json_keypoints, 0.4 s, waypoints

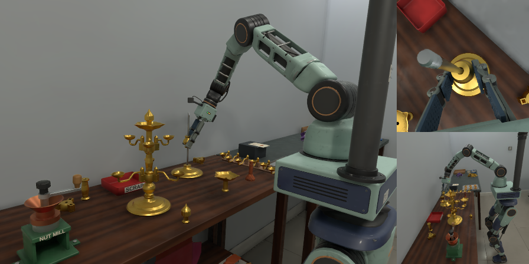R 642 -79 146, 24 41 -88, 87 -50 0, 39. Base. Camera -216 786 413, 67 -72 -18, -73 -68 3
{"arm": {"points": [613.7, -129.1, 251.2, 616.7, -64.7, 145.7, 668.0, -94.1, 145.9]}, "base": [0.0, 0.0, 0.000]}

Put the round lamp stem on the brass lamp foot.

{"arm": {"points": [614.5, -129.9, 184.4, 622.6, -68.7, 78.5, 665.6, -93.5, 79.1]}, "base": [0.1, 0.0, 0.000]}
